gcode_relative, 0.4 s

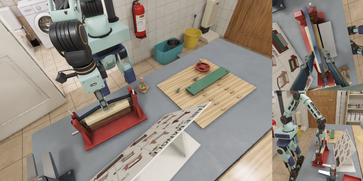R 490 -185 989, 0 0 -100, -100 7 0, 26. Base. Camera 848 -196 1407, -60 27 -75, 52 85 -11

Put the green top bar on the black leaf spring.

G91 G1 X0.6 Y4.9 Z35.0 A0.3 B-0.4 C0.0 S66.1
